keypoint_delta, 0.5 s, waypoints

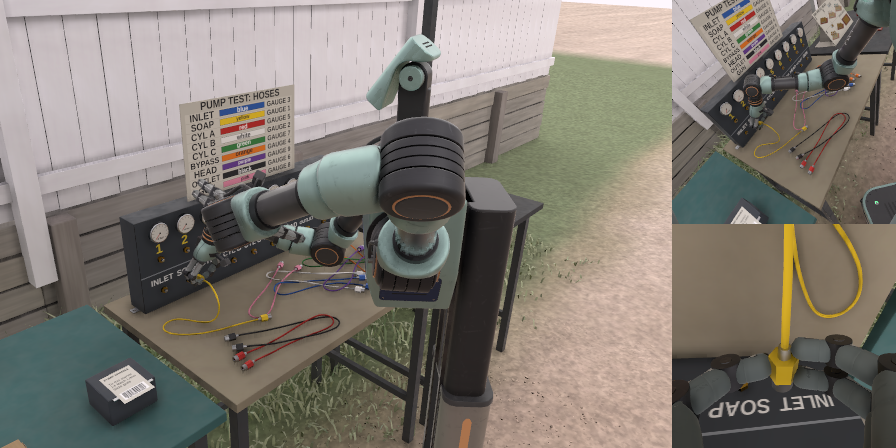R -377 862 1456, -31 95 6, -54 -13 -84, 12, tips 0 -16 129, 12 13 130, -12 13 130. L -146 429 975, -2 34 94, 91 40 -13, 126, tips 0 102 126, 12 -103 129, -12 -103 129. Base. Camera 981, 1 42 91, 100 -3 0

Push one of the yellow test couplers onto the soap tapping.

R489559549517499516527508538t500511493i500491495m500491495 L500500500501500499501500499t500500500i500500500m500500500 B500500500
